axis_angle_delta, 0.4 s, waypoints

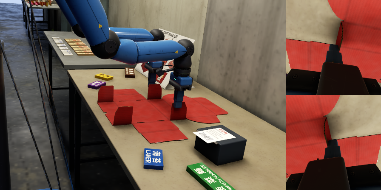R 567 -162 73, 0 -1 -100, 0 -100 1, 0. L 567 103 72, 0 1 -100, 0 -100 -1, 0. Base. Camera -30 -1183 503, 38 87 -32, 93 -37 8

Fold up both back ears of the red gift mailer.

right position: 0.0 5.6 -3.4; rotation: 0.97 0.22 -0.07 0.3
left position: 0.0 -5.6 -3.3; rotation: -0.98 0.03 0.21 0.2
base: 0.0 0.0 0.0
